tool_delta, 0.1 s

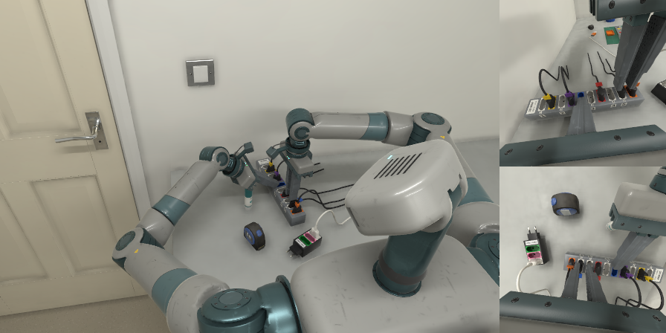R 147 829 852, 0 100 1, -36 -1 93, 15. L 98 864 934, 72 63 28, 36 1 -93, 0. Base. Camera 1741, 1 65 76, 100 -2 0

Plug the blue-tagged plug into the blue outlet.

R492499512501500501500 L486501511499496499501 B500500500
